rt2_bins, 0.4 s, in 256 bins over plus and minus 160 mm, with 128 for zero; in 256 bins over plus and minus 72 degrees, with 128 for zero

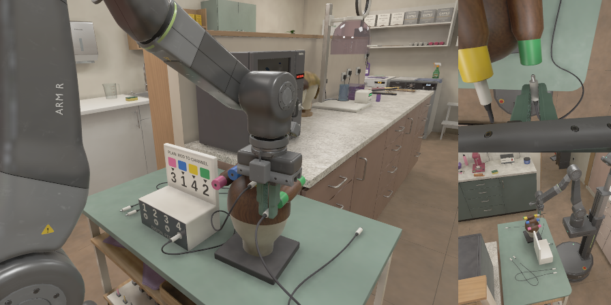R 447 -85 1032, 1 0 -100, 13 -99 0, 10. Base. Camera 37 -359 1327, 70 63 -34, 67 -75 -3

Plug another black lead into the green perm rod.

0 131 129 129 128 128 128 255 128 128 128
